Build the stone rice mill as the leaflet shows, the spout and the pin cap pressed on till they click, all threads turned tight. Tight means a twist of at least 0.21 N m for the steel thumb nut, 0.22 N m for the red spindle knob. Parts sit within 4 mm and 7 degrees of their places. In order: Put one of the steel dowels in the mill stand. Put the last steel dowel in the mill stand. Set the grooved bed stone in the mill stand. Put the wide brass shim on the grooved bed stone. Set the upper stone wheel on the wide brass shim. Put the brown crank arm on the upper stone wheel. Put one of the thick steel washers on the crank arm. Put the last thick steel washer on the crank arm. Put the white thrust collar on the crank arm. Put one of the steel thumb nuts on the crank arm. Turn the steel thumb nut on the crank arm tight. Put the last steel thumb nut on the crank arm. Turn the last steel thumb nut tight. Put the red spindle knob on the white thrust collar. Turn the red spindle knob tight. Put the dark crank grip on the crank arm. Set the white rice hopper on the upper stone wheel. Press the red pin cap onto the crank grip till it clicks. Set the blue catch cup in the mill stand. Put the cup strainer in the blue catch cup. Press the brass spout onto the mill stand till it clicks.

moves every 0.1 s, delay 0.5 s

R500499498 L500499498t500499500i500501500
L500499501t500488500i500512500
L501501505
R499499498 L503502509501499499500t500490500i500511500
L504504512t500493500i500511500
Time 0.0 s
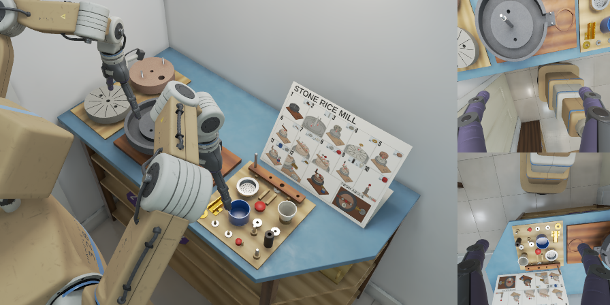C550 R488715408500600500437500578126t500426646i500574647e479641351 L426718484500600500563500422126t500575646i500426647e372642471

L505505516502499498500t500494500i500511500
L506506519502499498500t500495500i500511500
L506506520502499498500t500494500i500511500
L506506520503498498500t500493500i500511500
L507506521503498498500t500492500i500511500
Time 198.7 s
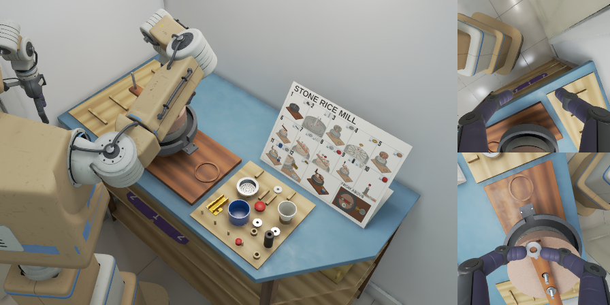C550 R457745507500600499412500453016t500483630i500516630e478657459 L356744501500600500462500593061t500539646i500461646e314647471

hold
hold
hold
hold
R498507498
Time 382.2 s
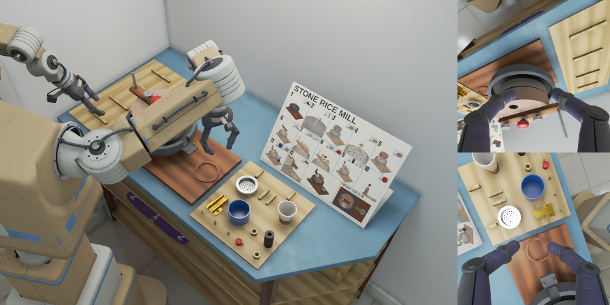C550 R497758468506598479408497460039t500471646i500527646e498664434 L394747509536591522459494591050t500534646i500467647e318664494

R527516455496502498500 L476496499494503511500
R526517454495502497500e508517478 L476496499495502510500
R525517454495502497500e506519478 L477496499495502508500e504498499
R522518458496502497500e504519482 L478497499496502507500e503495498
R516519466496501497500e501517489 L482497499497501506500
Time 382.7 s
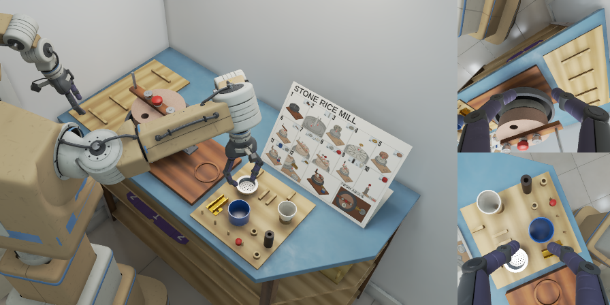C550 R516768442509595471407498463039t500471646i500527646e506669419 L379745509517598510467496594050t500534646i500467647e317659493

R509519479497501497500e499516498 L485498499498501504500
R504515490e499512505 L490498499
R500508498e499508506 L494499499499500501500
R499502499
hold
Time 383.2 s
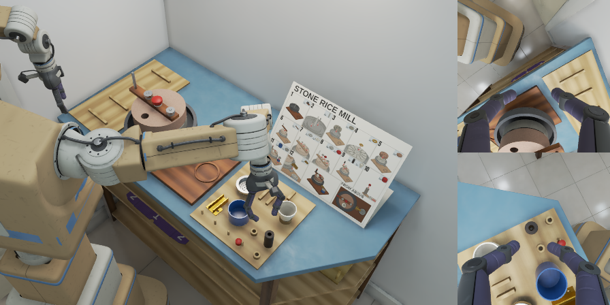C550 R528777421512593464406499466039t500471646i500527646e509678408 L369744508504600502470499596050t500534646i500467647e317656492

R498498499500500500500
R498499499 L498499499
R498506500
R497513501
R497515501
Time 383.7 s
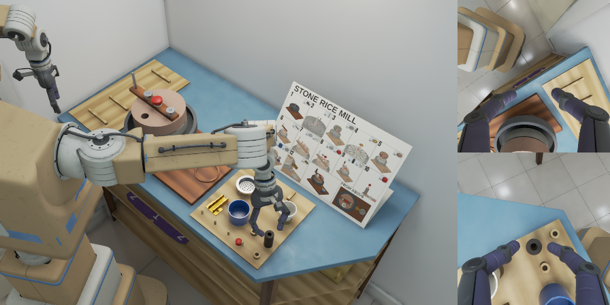C550 R530783418513592462406500467039t500471646i500527646e508682408 L366744508501600500471500596050t500534646i500467647e317655492

R498514500
R498512500
R499509499
R499504499
R499500499
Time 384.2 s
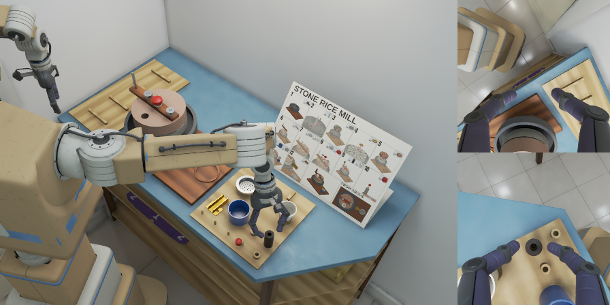C550 R530787418513591462406500467039t500471646i500527646e507684411 L366744508501600500471500596050t500534646i500467647e317655492

hold
Rt500505500i500495500
Rt500512500i500489500
Rt500511500i500489500
Rt500501500i500498500
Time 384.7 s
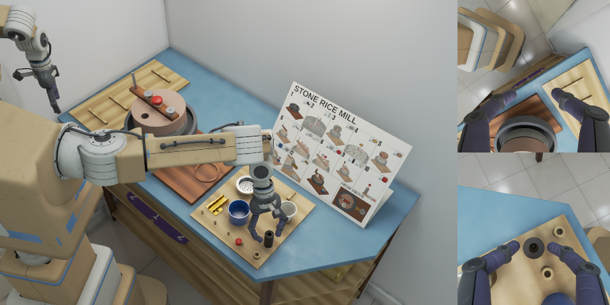C550 R530793418513591462406500467039t500471646i500527646e507687413 L366744508501600500471500596050t500534646i500467647e317655492

Rt500505498i500491497
Rt500512495i500482493
Rt500516493i500477490
Rt500515494
Rt500516494i500478491
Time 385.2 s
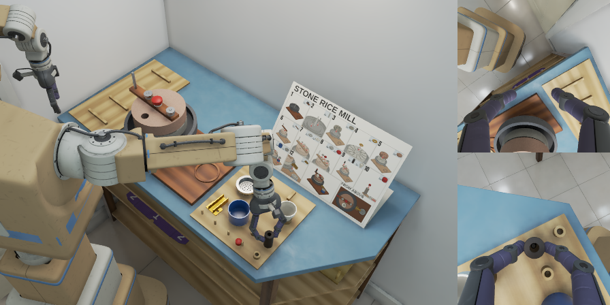C550 R530793418513591462406500467024t500479646i500520647e507687413 L366744508501600500471500596050t500534646i500467647e317655492

hold
hold
hold
hold
R498497501
hold
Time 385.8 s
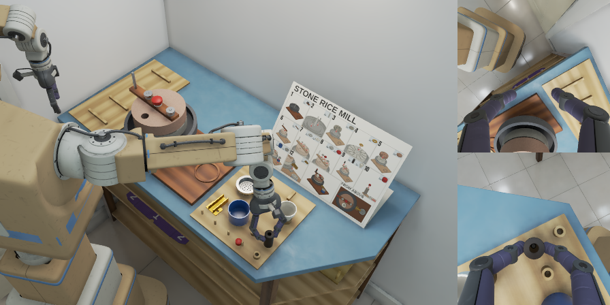C550 R530793418513591462406500467020t500482645i500518646e507687413 L366744508501600500471500596050t500534646i500467647e317655492

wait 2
R499487500
R498476500500499500500
R496469501501496502500
R491467505501491504500
R481467515502484506500
R470470525503478508500
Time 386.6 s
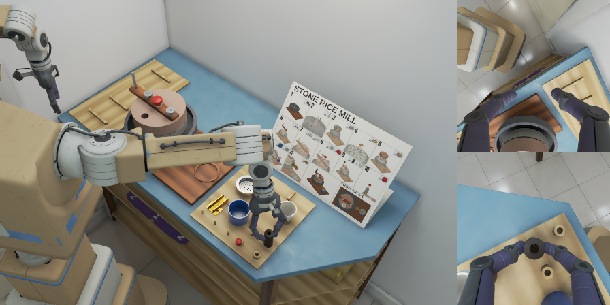C550 R530792418513591462406500467020t500482645i500518646e507686413 L366744508501600500471500596050t500534646i500467647e317655492

R464475531503476509500
R462479534503477509500
R461481535504478508500
R461482534504477507500e496489522 Le503502500
R461483534504477506500e493484526
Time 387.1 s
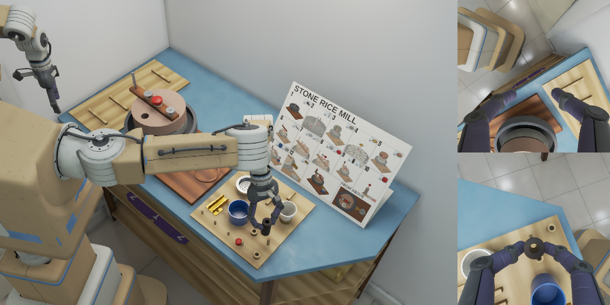C550 R525777423513593467413495451020t500482645i500518646e509678405 L366744508501600500471500596050t500534646i500467647e317655492

R461483535504477506500e492485528
R462482534504477506500e489484529
R461482536504476505500e488482530
R462482536505476504500e486484529
R462481536505476504500e485486527
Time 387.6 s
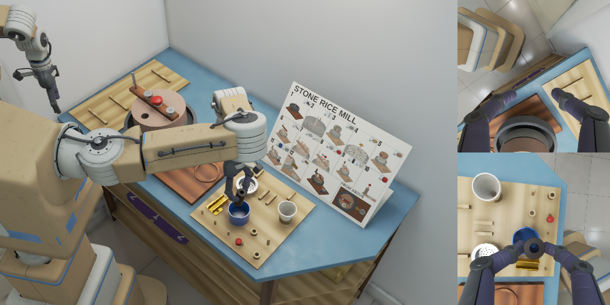C550 R503766444512597481447490416020t500482645i500518646e507673414 L366744508500600500471500596050t500534646i500467647e317656492

R464481535505476503500
R464480535505476503500
R464480535505476502500
R464479537505475501500
R465478537506476500500
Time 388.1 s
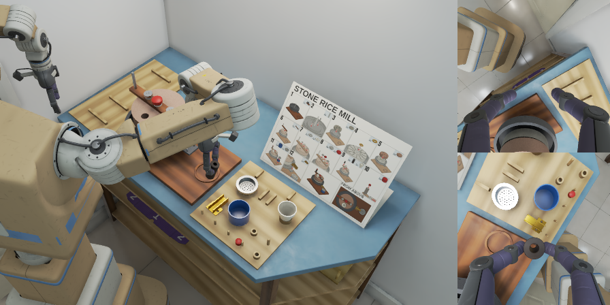C550 R483758464510599493488494401020t500482645i500518646e501664429 L366744508501600500471500596050t500534646i500467647e317656492

R466478536506476500500
R466477536506476500500
R466477537506477499500
R467477537506477498500e470485520
R467477536506477497500
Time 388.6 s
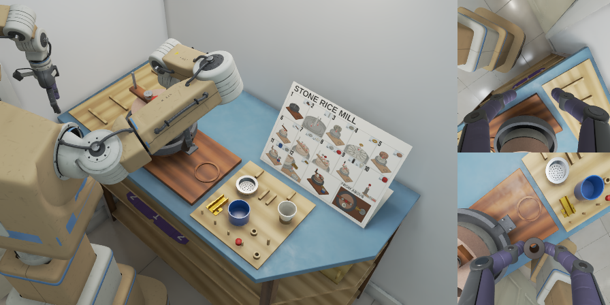C550 R467749481508600504528501404020t500482645i500518646e490658442 L366744508501600500471500596050t500534646i500467647e317656492

R467476538506477497500
R468476537506478496500
R468476538507478496500
R468477538507478495500
R469478539507477494500
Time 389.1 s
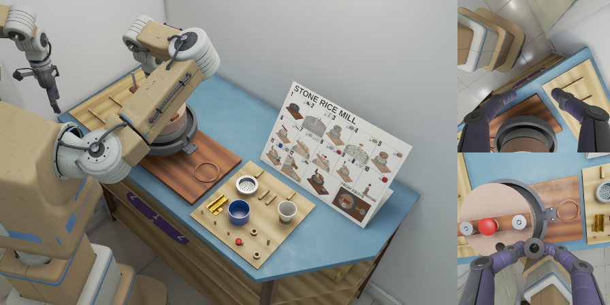C550 R449737502506598517566509425020t500482645i500518646e476650452 L366744508501600500471500596050t500534646i500467647e317655492

R470481538507477494500
R472488535507477493500
R477496529507478493500
R485505518506483494500
R494511508504490497500
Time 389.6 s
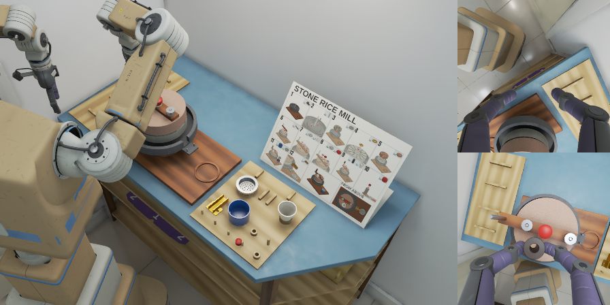C550 R431725525504595530593508463020t500482645i500518646e457645459 L366744508501600500471500596050t500534646i500467647e317656492

R499509501502496499500
hold
hold
hold
hold
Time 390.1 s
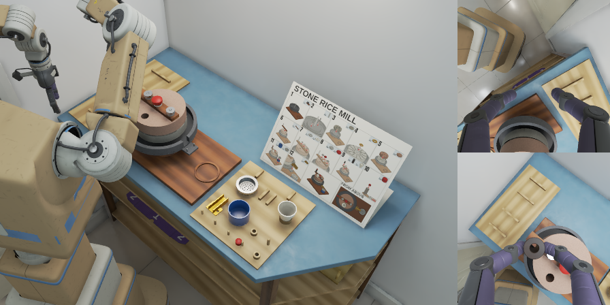C550 R420723538502592539600500495020t500482645i500518646e445648463 L366744508501600500471500596050t500534646i500467647e317656492

hold
R501499497
R502500497
hold
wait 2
R500499499
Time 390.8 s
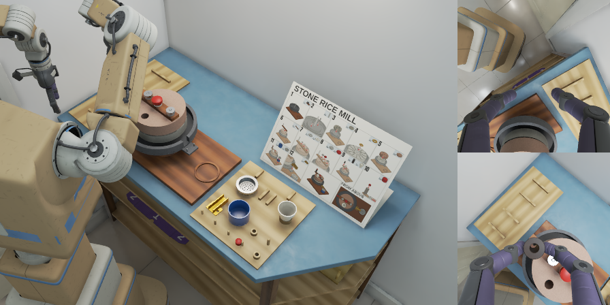C550 R420725539501591540600500497020t500482645i500518646e445648463 L366744508501600500471500596050t500534646i500467647e317656492

R500501500500500499500
R500503500
R500504500
R500504499
R500503498
R500503498
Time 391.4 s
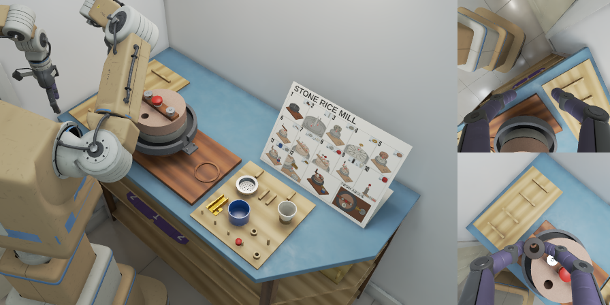C550 R421726539502591540600500497020t500482645i500518646e445649463 L366744508501600500471500596050t500534646i500467647e317656492

R500504498
R500505498
R500504498
R500504499
R500504499
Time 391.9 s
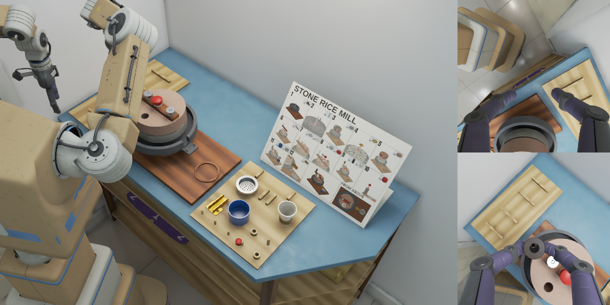C550 R421729539502591540600499497020t500482645i500518646e445650464 L366744508501600500471500596050t500534646i500467647e317656492

R500503498
hold
hold
hold
R499507498
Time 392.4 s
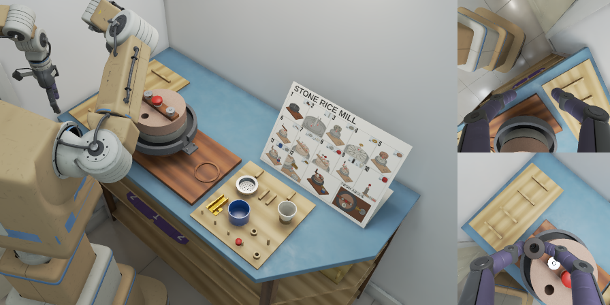C550 R421732539502591540600499497020t500482645i500518646e445652464 L366744508501600500471500596050t500534646i500467647e317656492

R499516498
R500521499
R500520499
R499518498
R499515498
R500508498
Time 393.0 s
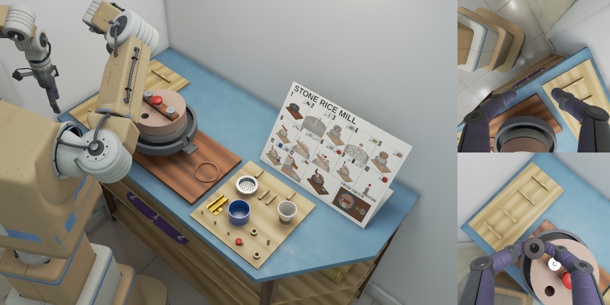C550 R421736539502592540600499497020t500482645i500518646e445654465 L366744508501600500471500596050t500534646i500467647e317656492

R500502498
hold
hold
R498498496
R497498495
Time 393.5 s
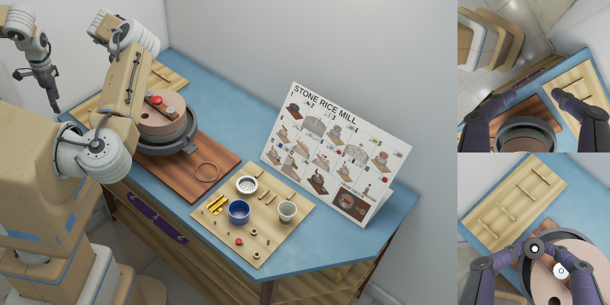C550 R421745539502591540600499496020t500482645i500518646e445660467 L366744508501600500471500596050t500534646i500467647e317656492

R497498496
Rt500515494i500477490
hold
hold
Rt500508498i500488496
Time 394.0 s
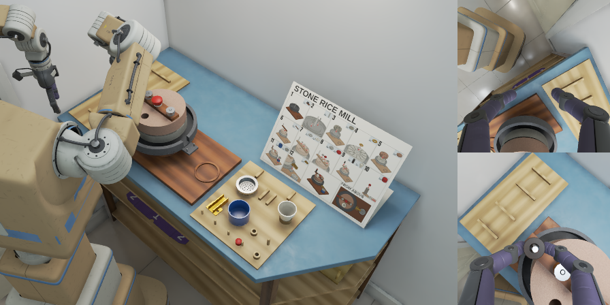C550 R421745539502591540600499496020t500482645i500518646e446659466 L366744508501600500471500596050t500534646i500467647e317656492

Rt500501500i500499500
Rt500498500i500502500
Rt500496500i500504500
Rt500494500i500505500
R500499498t500495500i500505500
Ri500503500
Rt500498500
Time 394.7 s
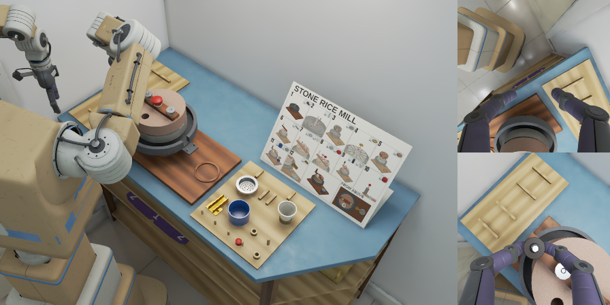C550 R420745538502591540600499497024t500480646i500521647e445659466 L366744508501600500471500596050t500534646i500467647e317655492

R500492498
R500482498
R502474496499501501500t500488500i500512500
R507473492498504502500t500482500i500518500
R517480483498508504500
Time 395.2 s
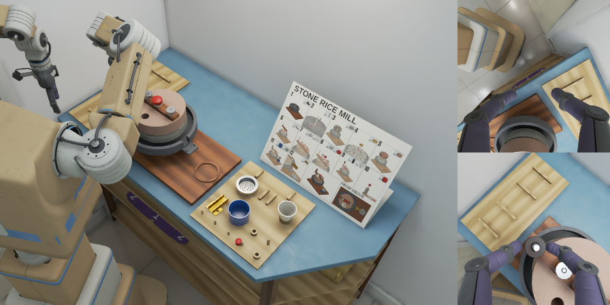C550 R420745538502591540600499497035t500474646i500526647e446659466 L366744508501600500471500596050t500534646i500467647e317656492

R529490471497511505500
R539497463496513506500
R541502461496513506500
R541505461496512505500
R541507462496512505500
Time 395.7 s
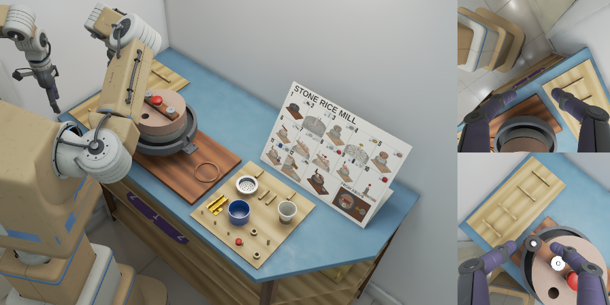C550 R422735536502592539600501493062t500460646i500538647e450652464 L366744508501600500471500596050t500534646i500467647e317656492

R541509462496512505500
R540510463496512505500
R540511463496513504500
R540512464495513504500
R540514464495513504500
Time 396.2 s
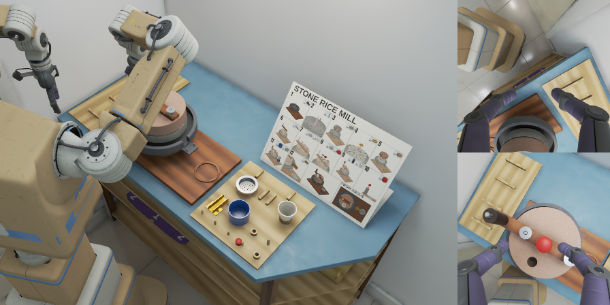C550 R445736516500594533594511468071t500456646i500544647e476651452 L366744508501600500471500596050t500534646i500467647e317656492

R540514464495513503500
R541514465495514503500
R541515466496514503500
R541516466496514503500
R540515467495514502500
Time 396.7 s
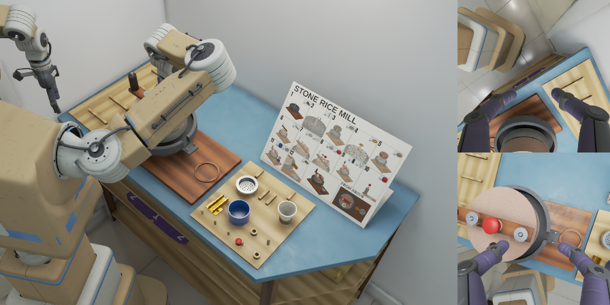C550 R466743497499596526583516447071t500456646i500544647e495657436 L366744508501600500471500596050t500534646i500467647e317656492

R541516468495514502500
R541516468496513502500
R541516468496513501500
R541515468496514501500
R542515468496514501500
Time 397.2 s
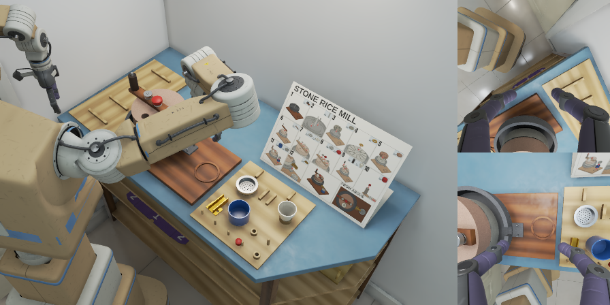C550 R489752479499598519566515426071t500456646i500544647e505664418 L366744508501600500471500596050t500534646i500467647e317656492

R541515469496513500500
R543516469496513500500
R543515469496513500500
R542515469496513500500e501510501
R542516469496513499500e500511506
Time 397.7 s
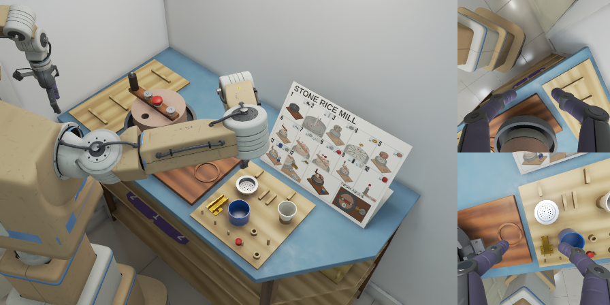C550 R509760465499599513547512413071t500456646i500544647e509671404 L366744508501600500471500596050t500534646i500467647e317656492

R539518471496513499500
R532518477496512499500
R523519483497510499500 L498499499
R511517491498507499500
R502511496
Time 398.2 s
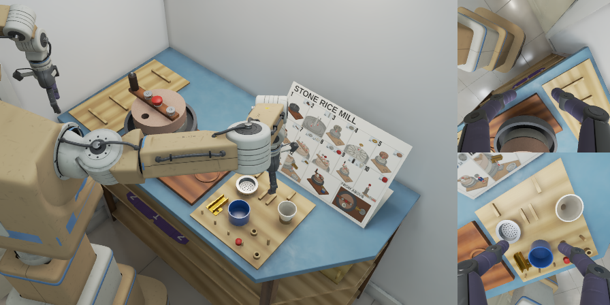C550 R535771446499600505523505403071t500456646i500544647e509676402 L366744508501600500471500596050t500534646i500467647e316656492

R499504498
hold
hold
hold
hold
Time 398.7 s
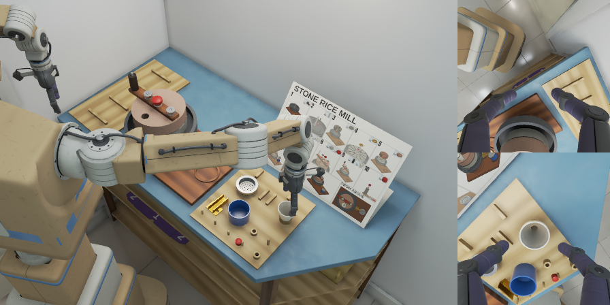C550 R545780439499600500508500400071t500456646i500544647e508681409 L366744508501600500471500596050t500534646i500467647e316656492

hold
R497497500
R496496500
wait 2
R498506499
R499514498
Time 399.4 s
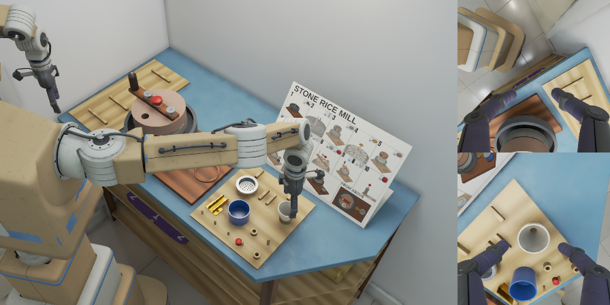C550 R545781439500600500508500400071t500456646i500544647e508681409 L366744508501600500471500596050t500534646i500467647e316656492

R499517498
R498515499
R498512499
R498509499
R498504499
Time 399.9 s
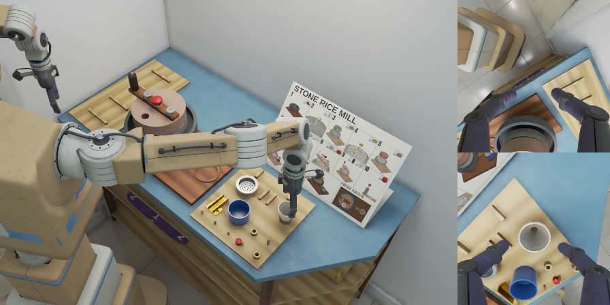C550 R545783439500600500508500400071t500456646i500544647e508683410 L366744508501600500471500596050t500534646i500467647e316656492

hold
hold
Rt500506500i500494500
Rt500512500i500488500
Rt500512500i500488500
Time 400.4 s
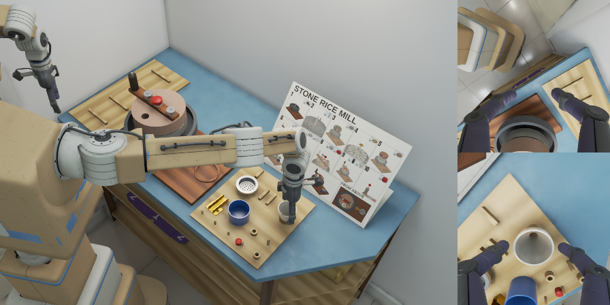C550 R545790439500600500508500400071t500456646i500544647e507687412 L366744508501600500471500596050t500534646i500467647e316656492

hold
Rt500502499i500495499
Rt500505499i500490498
Rt500508498i500486497
Ri500487498
Rt500510498i500487497
